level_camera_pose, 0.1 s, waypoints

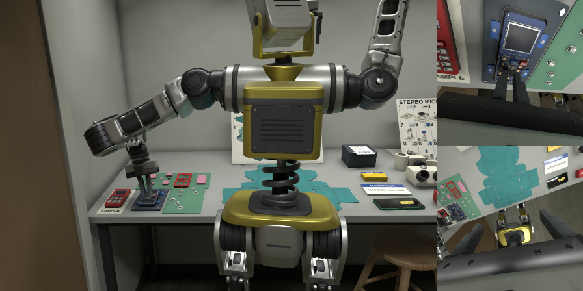R 257 34 1181, 0 100 0, 99 0 -17, 110. L -274 553 1145, 16 95 -27, 99 -17 -1, 12. Base. Camera 589, -1 31 95, 100 3 0
R564509545500600500599500483110 L431638536516595473599483499012 B500500500

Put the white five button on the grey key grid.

R564508545 L431639537515596475599484498009 B499500500
